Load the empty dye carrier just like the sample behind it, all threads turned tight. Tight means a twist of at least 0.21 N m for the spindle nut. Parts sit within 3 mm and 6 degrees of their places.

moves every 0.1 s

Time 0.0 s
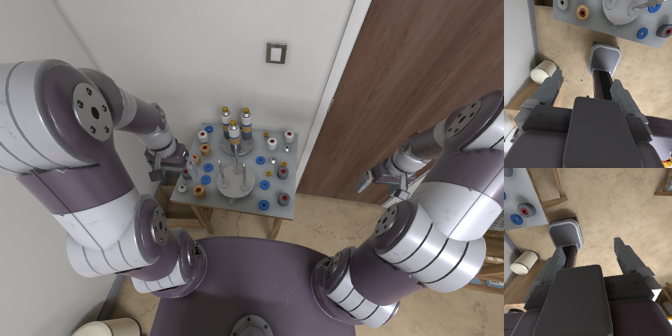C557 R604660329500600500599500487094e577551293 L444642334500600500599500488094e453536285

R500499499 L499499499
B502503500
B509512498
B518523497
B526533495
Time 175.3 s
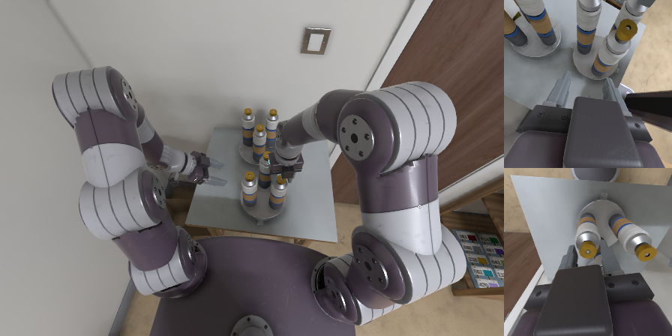C557 R525655336500600500400500490045e539547292 L476664347569571515522500402062e441557317

R501499499500524500479
R501500499500547500500
R501500499501556500500
R500500499501556500500
R500500499500557500500
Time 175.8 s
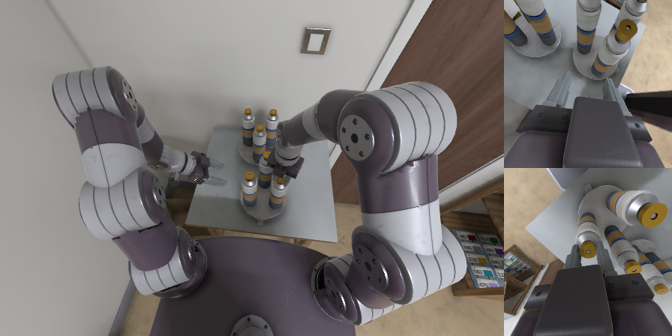C557 R525655337500600500420500560031e540547292 L476664347569571515522500402062e441557317

R500500499500557500500
R500500499501557500490
R500500499501557500500
R500500499501556500500
R500500499501556500500
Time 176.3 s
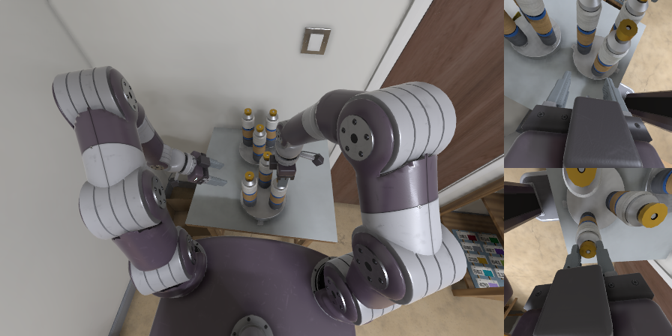C557 R525655336500600500512500599031e539547292 L476664347569571515522500402062e441557317

R500500499501557500500
R500500499501557500500
R500500499501557500500
R500500499501557500500
R500500499501557500500
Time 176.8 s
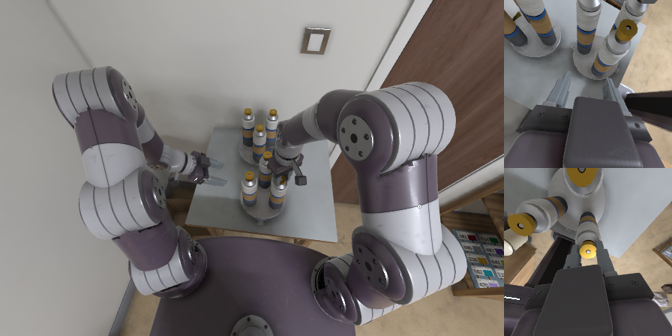C557 R525655336500600499592500539031e539547292 L476664347569571515522500402062e441557317

R500500499501557500500
R500500499501556499500
R500500499501557499500
R500500499501557500500
R500500499500557500500
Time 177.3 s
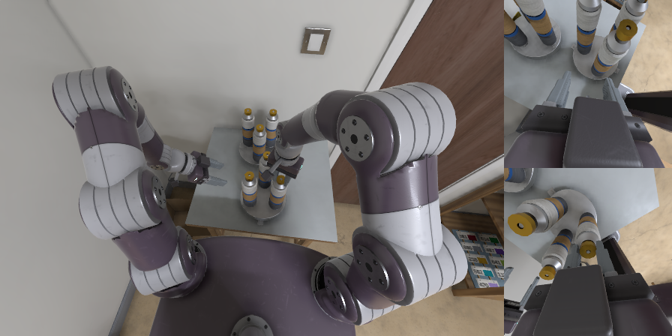C557 R525655336500600500580500440031e539547292 L476664347569571515522500402062e441557317

R500500499500557500500
R500500499501556500500
R500500499501557500500
R500500499501556500500e499497503 Le500500499
R500500499501557500500
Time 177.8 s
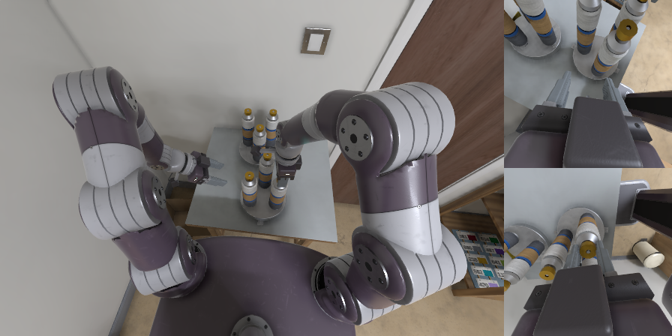C557 R525656336500600499488499401031e539547292 L476664347569571515522500402062e441557317

R500500499501557500500
R500500499501556500500
R500500499501552500500
R500500499501534500500
hold
